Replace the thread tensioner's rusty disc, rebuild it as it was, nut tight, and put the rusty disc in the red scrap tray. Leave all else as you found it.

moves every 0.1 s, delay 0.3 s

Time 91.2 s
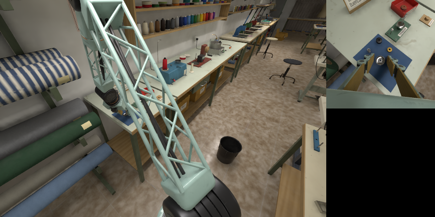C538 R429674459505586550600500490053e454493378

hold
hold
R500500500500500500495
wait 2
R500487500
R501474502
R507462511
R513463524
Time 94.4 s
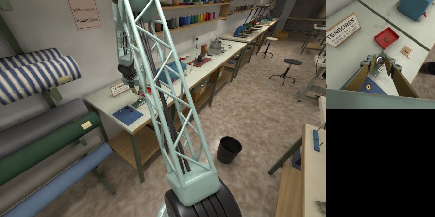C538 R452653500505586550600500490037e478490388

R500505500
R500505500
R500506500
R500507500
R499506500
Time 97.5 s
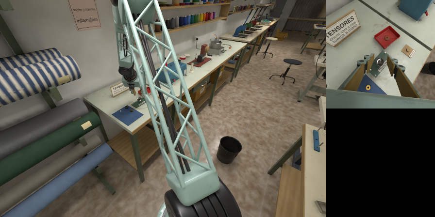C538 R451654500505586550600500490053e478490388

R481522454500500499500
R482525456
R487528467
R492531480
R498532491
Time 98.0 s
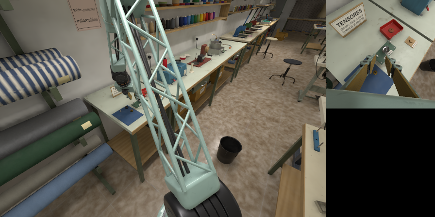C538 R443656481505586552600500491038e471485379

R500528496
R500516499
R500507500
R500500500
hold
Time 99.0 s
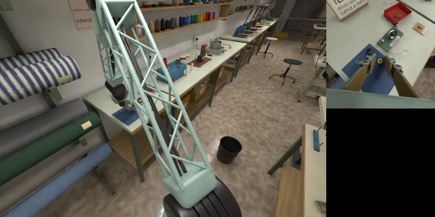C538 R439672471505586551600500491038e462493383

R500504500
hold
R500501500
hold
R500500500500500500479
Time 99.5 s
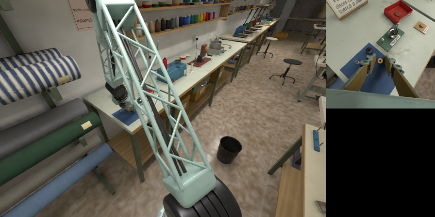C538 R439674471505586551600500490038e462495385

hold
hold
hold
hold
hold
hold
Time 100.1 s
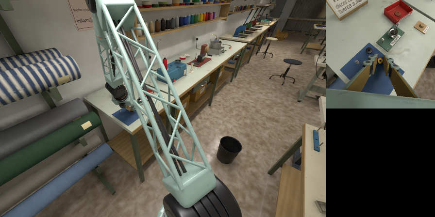C538 R439674471505586551600500490021e462495385

R500500500500500500495
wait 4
R500489500
R501476502
R504463508
R508460519
R514467532
R518474542
R520480548
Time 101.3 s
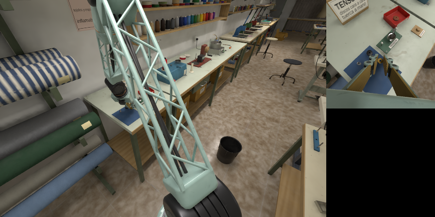C538 R440666472505586551600500491021e465489381

R520481547
R517487540
R512496531
R507502518
R502503507
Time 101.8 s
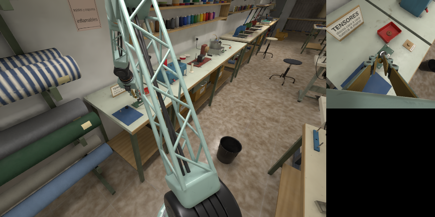C538 R448653492505587549600500490021e476487384

hold
R500500499
hold
hold
hold
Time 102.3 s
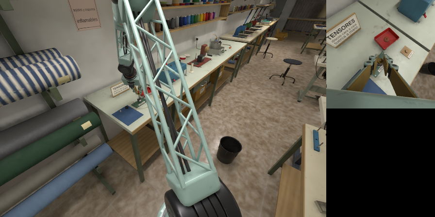C538 R452652500505586551600500490021e478489388

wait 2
R500501500
R500503500
R500504500
R500504500
R500504500
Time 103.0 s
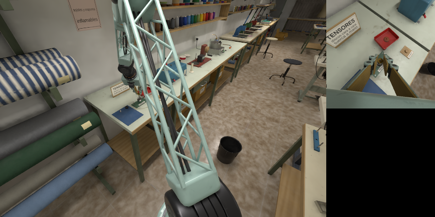C538 R452653500505586551600500490021e478489388

R500504500
R500505500
R500505500
R500506500
R500506500
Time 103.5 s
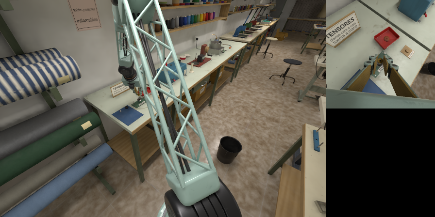C538 R452655500505586551600500490021e478491389

R500506500
R500506500
R500506500
R500506500
R500506500
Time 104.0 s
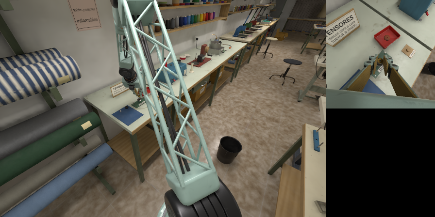C538 R452658500505586551600500490021e477492390

R500506500
R500506500
R500506500
R500506500
R500505500
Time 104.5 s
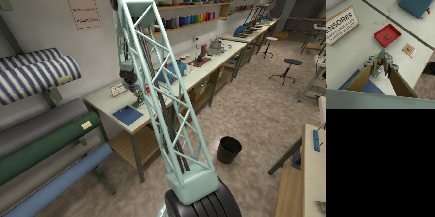C538 R452661500505586551600500490021e476494392

R500504500500500500517
hold
hold
hold
hold
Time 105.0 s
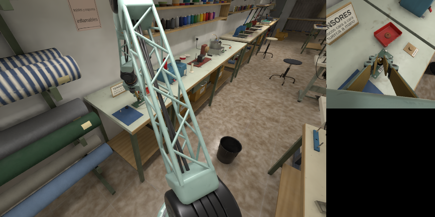C538 R452663500505586551600500490021e476496393

hold
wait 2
R500491500
R500481500
R500470499
R498468498
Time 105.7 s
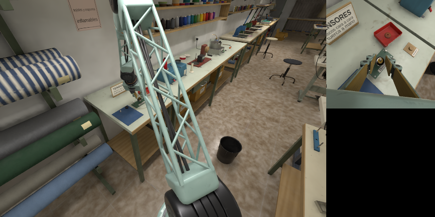C538 R452664500505586551600500490038e476496393

R487475488
R476488477500500500492
R465502469
R463511466
R461515465
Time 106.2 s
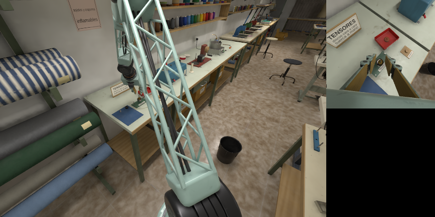C538 R450651499505586551600500491038e477488386

R462516463500500500500
R462515463
R463516464
R468519470
R475523477
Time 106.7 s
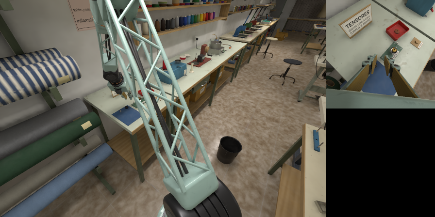C538 R431655482505585552600500490030e465488378

R487526487
R495525495
R500516500
hold
R501500500
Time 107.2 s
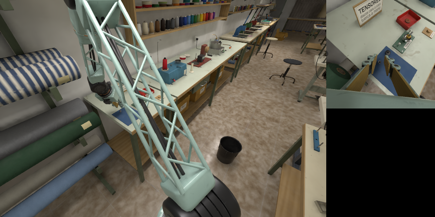C538 R417665468506585552600500490030e451493375

hold
hold
hold
R500509500
R500516499
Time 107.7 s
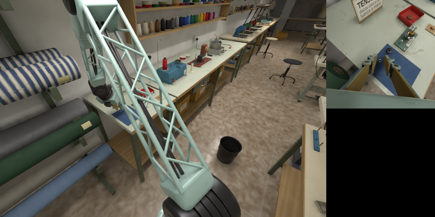C538 R417669468505586551600500490030e450495377

R500515500
R500506500
hold
hold
hold
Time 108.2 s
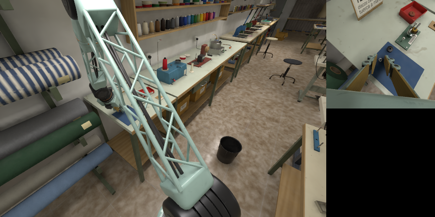C538 R417674468505586551600500490030e449498379

R500500500500500500479
hold
hold
hold
hold
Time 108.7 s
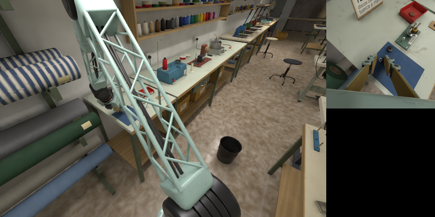C538 R417674468505586551600500491030e449498379

hold
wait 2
R500487500
R502474501
R510463508
R520463518
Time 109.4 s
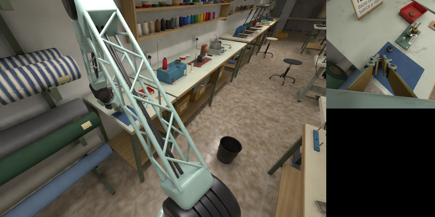C538 R417674468505586551600500491011e448498379

R530471529
R537479534
R540487538
R541487538
R540485537
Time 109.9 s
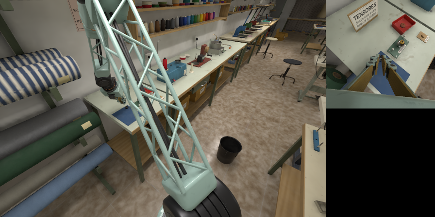C538 R426658476505586551600500491011e459489376

R539486537
R534492531
R526500524
R513504514
R504504505
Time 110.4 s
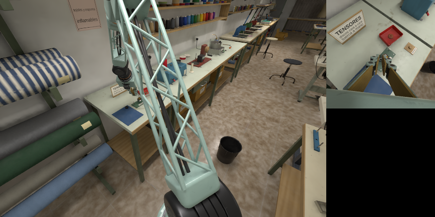C538 R447651495504586550600500491011e474487384

hold
hold
R500500500
hold
hold
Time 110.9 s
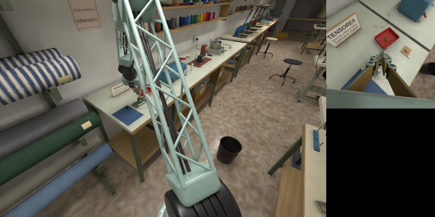C538 R452653500505586551600500491011e478489387

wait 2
R500501500
R500502500
R500504500
R500504500
R500504500
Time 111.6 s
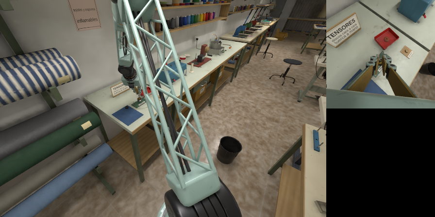C538 R452653500505586551600500491011e478489387

R500504500
R500505500
R500505500
R500506500
R500506500
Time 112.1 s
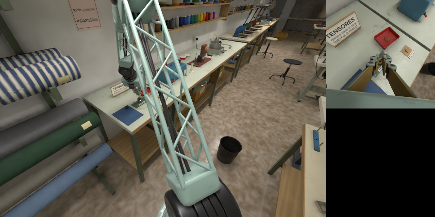C538 R452655500505586551600500491011e478490388

R500507500
R500506500
R500506500
R500506500
R500506500
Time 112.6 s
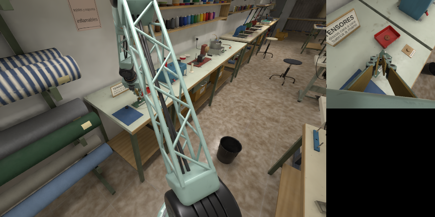C538 R452658500505586551600500491011e477492390

R500505500
R500503500
R500502500500500500518
hold
hold
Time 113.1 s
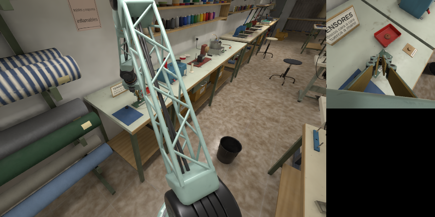C538 R452661500505586551600500491011e476494391

hold
hold
hold
hold
hold
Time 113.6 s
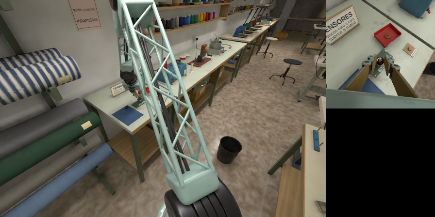C538 R452661500505586551600500490030e476494392

R500492500
R500484500
R500475500
R500475500
R498480498497499500500
R496487496495499500500
R493493495493498500513
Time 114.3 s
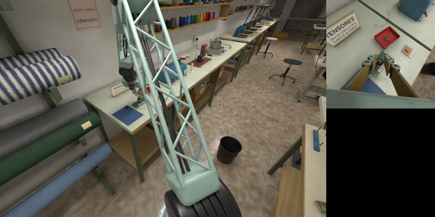C538 R452654500505586551600500491030e477491389

R488501492491497500500
R485507489490497500500
R481511487489497500500
R477514483486496500500
R472516479482495501500
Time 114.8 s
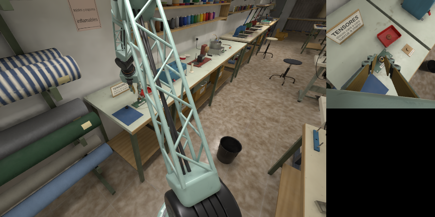C538 R448650497503591542600499494037e479488386

R469519477480494501500
R469519477480494501500
R472522480483495501500
R478527484486496502500
R488531490
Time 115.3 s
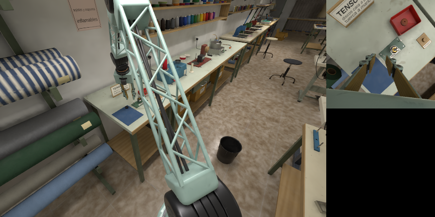C538 R435657487502599516600498502043e473496392

R496529496497499501500
R500518499499500501500
hold
hold
hold
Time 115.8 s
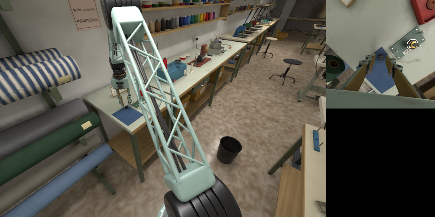C538 R427671481501600500600499507043e467509400

hold
hold
R500507500
R500514500
R500513500
R500506500
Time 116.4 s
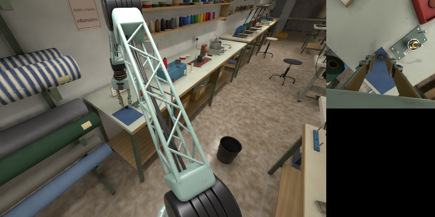C538 R427671482500600500600500507043e467510401

hold
R500501500500500500475
hold
hold
hold
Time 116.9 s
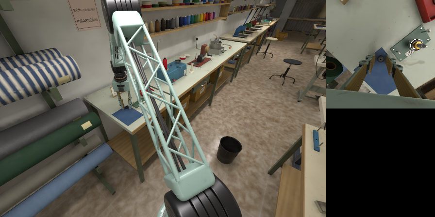C538 R427675482500600500600500507043e466512402

hold
hold
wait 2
R500488500
R501476501500500500490
R508463506
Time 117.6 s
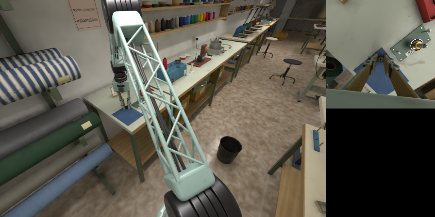C538 R427675482500600500600500507025e466512402

R516461513
R527466521
R535474528
R539481532
R539484531
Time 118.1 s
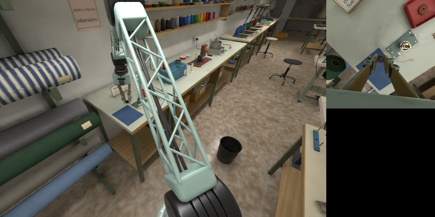C538 R431661485500600500600500507025e470505399

R534490525
R525498519
R513503511
R504505504
hold
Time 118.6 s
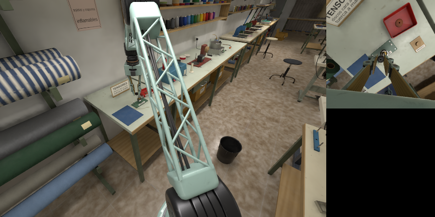C538 R450652499499600499600501507025e482505404

hold
R500500500
hold
hold
R500502500
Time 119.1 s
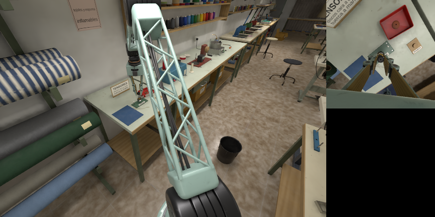C538 R452654501500600500600500507025e484507406

R500503500
R500504500
R500504500
R500504500
R500504500
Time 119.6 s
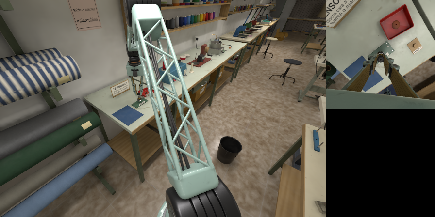C538 R452655501500600500600500507025e484507406

R500503500
R500502500
R500502500
R500501500500503500500
R500502500500517500500
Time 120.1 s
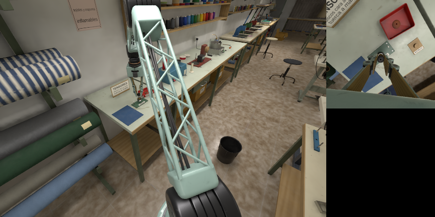C538 R452657501500600500600500507025e483508406

R500502500500532500500
R500502500500541500500
R500502500500543500500
R500502500500544500500
R500502500500544500500
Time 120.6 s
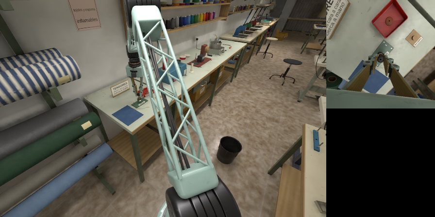C538 R452657501500600500597500478025e483508407

R500502500500543500500
R500502500500543500500
R499502500500543500500
R499502500500544500500
R499502500500544500500
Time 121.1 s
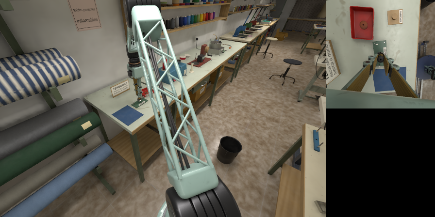C538 R452657501500600500555500416025e483508407

R500502501500543500500
R500502501500543500500
R500502501500543501500
R499502501500543501500
R499502501500543500500
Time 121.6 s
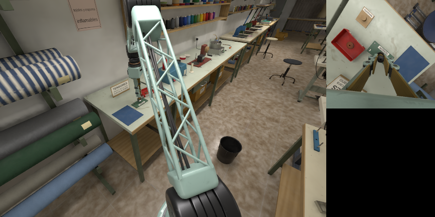C538 R452657501500600500482500402025e483508407

R499502501500544500500
R499502501500544500500
R500502501500543501500
R500502501500543500500
R500502501501543500500
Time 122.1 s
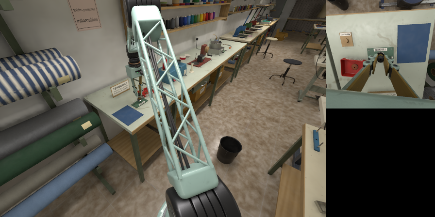C538 R452657501500600500419500442025e483508407

R499501501500543500500
R500501501500543501500
R500501501500543501500
R500501501501543500500
R500501501500543500500
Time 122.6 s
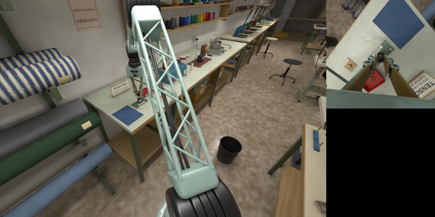C538 R452657501500600500401500514025e483508407

R500501501500543500500
R500501501500543500500
R500501501501543500500
R500501501500543500500
R500501501500543500500
